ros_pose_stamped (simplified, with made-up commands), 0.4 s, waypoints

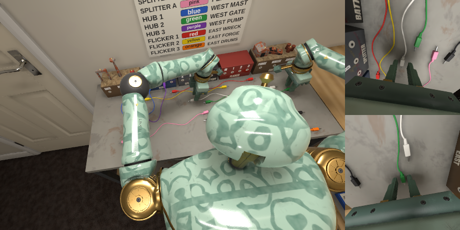R 537 -438 27, 0 -17 -99, 100 0 -1, 26. L 562 11 41, 0 18 -98, -100 1 0, 26. Base. Camera 85 122 692, 51 2 -86, -13 -99 -9
right_pose: {position: {x: 0.5366, y: -0.4376, z: 0.0275}, orientation: {x: 0.703, y: 0.706, z: -0.063, w: 0.059}}
right_gripper: {position: 0.0260}
left_pose: {position: {x: 0.5616, y: 0.0115, z: 0.0407}, orientation: {x: -0.702, y: 0.706, z: 0.062, w: 0.063}}
left_gripper: {position: 0.0260}
base: {forward: 0.0000, left: 0.0000, turn_left: 0.000}

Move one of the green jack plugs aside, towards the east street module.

right_pose: {position: {x: 0.5361, y: -0.4390, z: 0.0156}, orientation: {x: 0.706, y: 0.703, z: -0.063, w: 0.063}}
base: {forward: -0.0001, left: -0.0006, turn_left: 0.000}
